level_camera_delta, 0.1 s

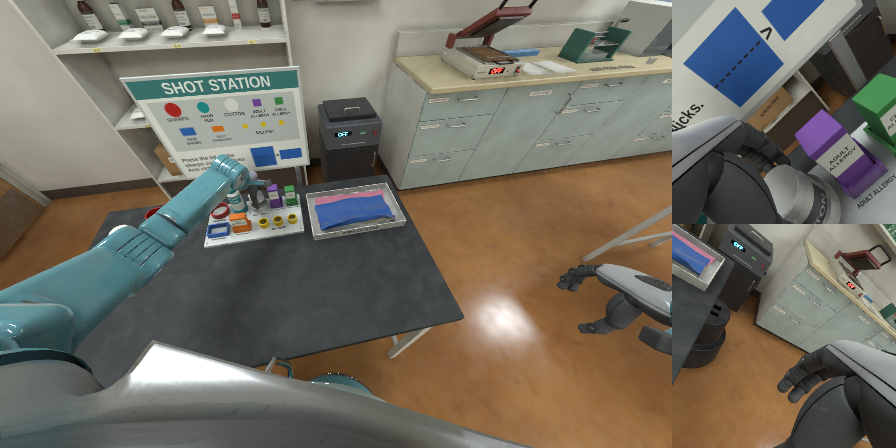R 435 406 139, 0 100 0, 23 0 97, 62, tips 15 8 124, 21 86 125, 4 85 125. L -276 553 563, 0 100 1, 20 1 -98, 63, tips 15 -7 124, 21 -86 125, 4 -86 125. Base. Camera 609, 0 78 63, 100 0 0

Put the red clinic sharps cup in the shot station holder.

R500500500500500500501t500500500i500500500m500500500 L500496500500500500501t500500500i500500500m500500500 B500500500
